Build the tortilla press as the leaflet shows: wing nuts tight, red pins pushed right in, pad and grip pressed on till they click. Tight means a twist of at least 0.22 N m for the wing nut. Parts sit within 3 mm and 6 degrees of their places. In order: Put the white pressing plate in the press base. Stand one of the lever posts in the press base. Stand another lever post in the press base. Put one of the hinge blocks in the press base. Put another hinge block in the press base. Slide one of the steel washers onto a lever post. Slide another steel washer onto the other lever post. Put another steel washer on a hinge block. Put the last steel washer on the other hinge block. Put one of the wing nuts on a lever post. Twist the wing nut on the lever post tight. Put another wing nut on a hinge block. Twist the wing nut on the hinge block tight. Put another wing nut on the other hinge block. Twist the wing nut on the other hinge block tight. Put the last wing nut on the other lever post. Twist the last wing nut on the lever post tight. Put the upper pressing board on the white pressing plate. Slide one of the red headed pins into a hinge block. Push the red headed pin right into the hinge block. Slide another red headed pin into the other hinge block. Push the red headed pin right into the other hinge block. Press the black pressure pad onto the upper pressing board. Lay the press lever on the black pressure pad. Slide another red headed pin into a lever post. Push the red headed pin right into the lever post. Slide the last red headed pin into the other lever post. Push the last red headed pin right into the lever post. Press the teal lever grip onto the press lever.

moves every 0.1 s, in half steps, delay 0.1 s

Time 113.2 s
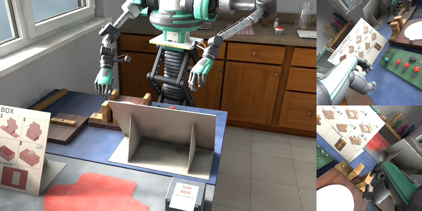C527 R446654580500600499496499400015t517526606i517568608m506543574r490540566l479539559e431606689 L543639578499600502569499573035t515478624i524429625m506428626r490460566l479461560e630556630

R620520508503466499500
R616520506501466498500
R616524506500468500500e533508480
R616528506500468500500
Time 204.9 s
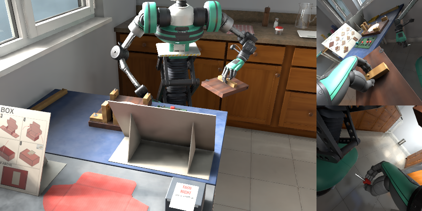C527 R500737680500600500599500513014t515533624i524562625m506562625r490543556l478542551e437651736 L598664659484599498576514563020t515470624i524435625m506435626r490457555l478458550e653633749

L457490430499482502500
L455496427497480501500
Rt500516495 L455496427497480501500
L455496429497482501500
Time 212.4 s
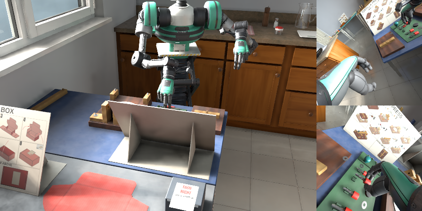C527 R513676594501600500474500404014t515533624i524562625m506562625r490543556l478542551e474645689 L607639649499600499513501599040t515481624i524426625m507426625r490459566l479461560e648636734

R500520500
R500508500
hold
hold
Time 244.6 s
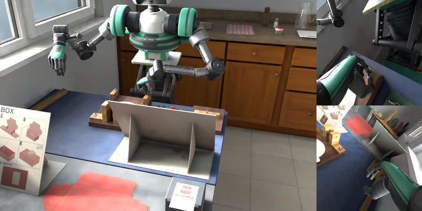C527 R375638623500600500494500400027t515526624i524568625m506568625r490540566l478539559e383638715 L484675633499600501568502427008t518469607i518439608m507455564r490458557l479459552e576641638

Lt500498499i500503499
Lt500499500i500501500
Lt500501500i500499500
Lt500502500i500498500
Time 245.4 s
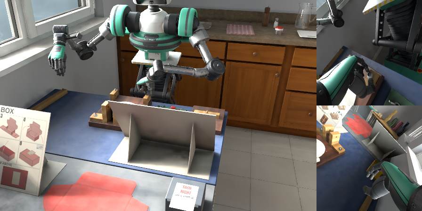C527 R375638623500600500494500400027t515526624i524568625m506568625r490540566l478539559e383638715 L483675633499600501568502427014t518474607i518434608m507456567r490459559l478460554e576641638

L502494501m500500505r500502503l501502503
L502474501t500500499m500501504r500501503l501502503
L500454500
L500448500
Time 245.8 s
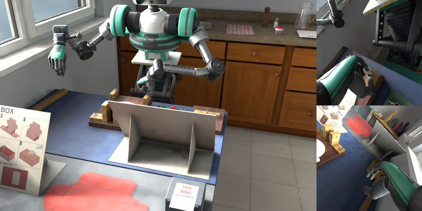C527 R375638623500600500494500400027t515526624i524568625m506568625r490540566l478539559e383638715 L484672633499600501568502427015t517474606i517432608m507456573r490461564l479462557e576640636

L500452500r500499501l500499501
L500468500r500499501
L500484500r500499501l500499501
Lr500500501l500500501
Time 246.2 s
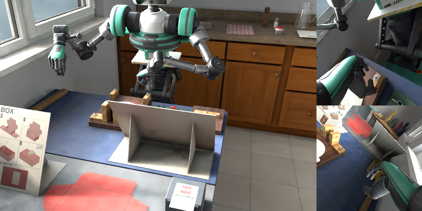C527 R375638623500600500494500400027t515526624i524568625m506568625r490540566l478539559e383638715 L484664633499600501568502427015t517474606i517432608m507457574r490460565l479461558e575639634

L500496500r500500501
hold
hold
B500500502
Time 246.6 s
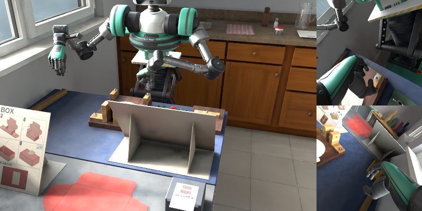C527 R375638623500600500494500400027t515526624i524568625m506568625r490540566l478539559e383638715 L484663633499600501568502427015t517474606i517432608m507457574r490460566l478461559e575639634

B500500512
B500500529
B500500545
B499500556
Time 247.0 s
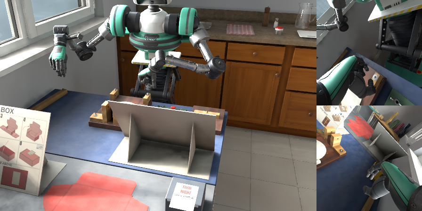C527 R380638616500600499500499400027t515526624i524568625m506568625r490540566l478539559e383638706 L488663632499600501572501431015t517474606i517432608m507457574r490460566l478461559e581639641

B499500559
B500500555
L499500502 B500500544
B500500527
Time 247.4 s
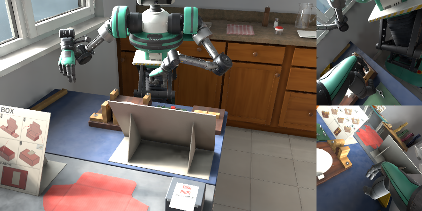C527 R397638598500600500517500401027t515526624i524568625m506568625r490540566l478539559e385638688 L502663632499600501583502444015t517474606i517432608m507457574r490460566l478461559e591639655

hold
hold
hold
hold
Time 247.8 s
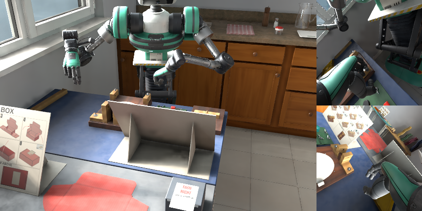C527 R401638595500600500520500402027t515526624i524568625m506568625r490540566l478539559e386638686 L504663632499600501584502447015t517474606i517432608m507457574r490460566l478461559e592639657

hold
L501476496500492500500
L501456490500482500500
L503460478500462500500
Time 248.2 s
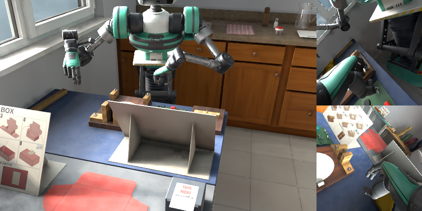C527 R401638595500600500520500402027t515526624i524568625m506568625r490540566l478539559e386638686 L504659631499600501588502452015t517474606i517432608m507457574r490460566l478461559e592637656

L505478466500440500500
L508496458500428500500
L509508455500422500500
L510514453500420500500
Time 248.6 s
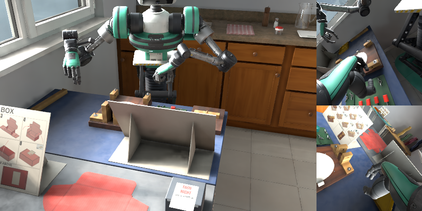C527 R401638595500600500520500402027t515526624i524568625m506568625r490540566l478539559e386638686 L506657622499600502600501500015t517474606i517432608m507457574r490460566l478461559e597637660

L508516454497418501500
L508518454497418501500
L508518454498420499500
L508518454498420499500
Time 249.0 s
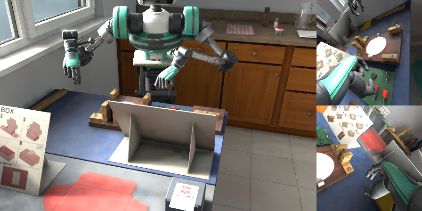C527 R401638595500600500520500402027t515526624i524568625m506568625r490540566l478539559e386638686 L507660612497600501583501556015t517474606i517432608m507457574r490460566l478461559e598639664

L506518453498418499500
L506516453499418497500
L508516454499418497500
L508518452499418497500
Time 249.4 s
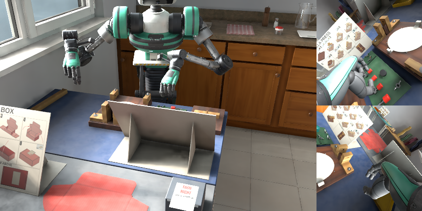C527 R401638595500600500520500402027t515526624i524568625m506568625r490540566l478539559e386638686 L509664602497600501536500593015t517474606i517432608m507457574r490460566l478461559e589645663

L508518454499418497500
L508518454499418497500
L506518453499418497500
L506518453501420498500
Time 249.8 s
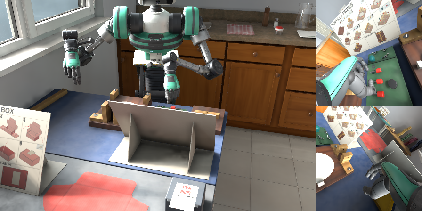C527 R401638595500600500520500402027t515526624i524568625m506568625r490540566l478539559e386638686 L510668591497600500476499597015t517474606i517432608m507457574r490460566l478461559e574650658

L506516453501420498500
L510516453499418497500
L511518451499418497500e405492475
L508528454501420498500e389494489
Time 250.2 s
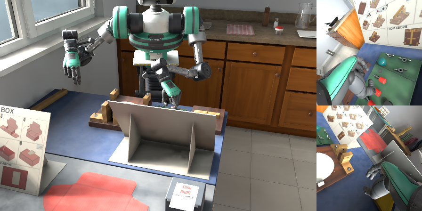C527 R401638595500600500520500402027t515526624i524568625m506568625r490540566l478539559e386638686 L513672581497600500425498566015t517474606i517432608m507457574r490460566l478461559e555650652

L505540461501428498500e393488492
L502550475501448498500e436482490
L501550485501470498500e475482487
L502538494501486498500e497490490
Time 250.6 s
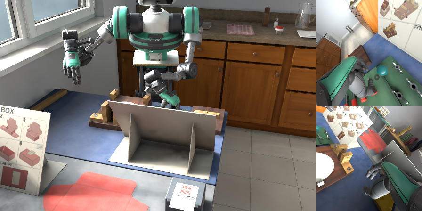C527 R401638595500600500520500402027t515526624i524568625m506568625r490540566l478539559e386638686 L513682574498600500405498532015t517474606i517432608m507457574r490460566l478461559e541647650

L501520498e505496493
hold
L500502500
hold
hold
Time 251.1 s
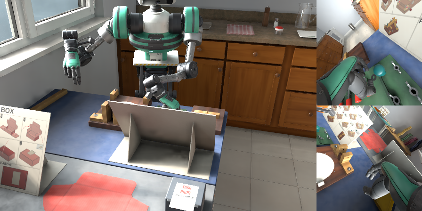C527 R401638595500600500520500402027t515526624i524568625m506568625r490540566l478539559e386638686 L513684574498600500405498530015t517474606i517432608m507457574r490460566l478461559e541646649

hold
hold
L499504502499498502500e507500498
L501508503e511498498
L504508501e511498498
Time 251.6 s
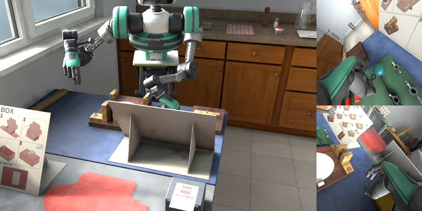C527 R401638595500600500520500402027t515526624i524568625m506568625r490540566l478539559e386638686 L513685574497600500404498529015t517474606i517432608m507457574r490460566l478461559e542646649

L502508501e508498496
L499510502e507500498
L500510500e505498498
L500510500e505498498
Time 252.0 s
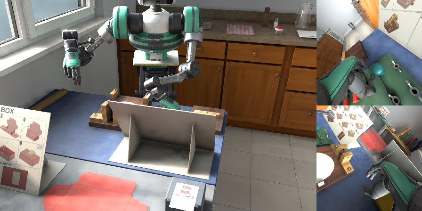C527 R401638595500600500520500402027t515526624i524568625m506568625r490540566l478539559e386638686 L513688574497600500404497529015t517474606i517432608m507457574r490460566l478461559e544646648

L500510500e505498498
L502510501e505500498
L500510500e503500499
L500512500
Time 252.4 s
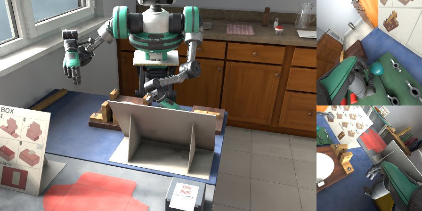C527 R401638595500600500520500402027t515526624i524568625m506568625r490540566l478539559e386638686 L513690574497600500404497529015t517474606i517432608m507457574r490460566l478461559e545646648

L500510500
L499510502
L500510500
L500498500
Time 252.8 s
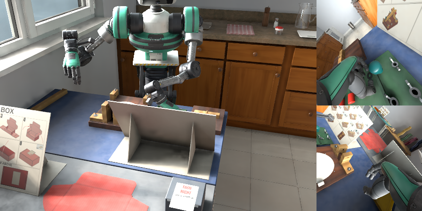C527 R401638595500600500520500402027t515526624i524568625m506568625r490540566l478539559e386638686 L514692574497600500404498529015t517474606i517432607m507457574r490460566l478461559e544646648

L500496500500500500500
hold
hold
hold
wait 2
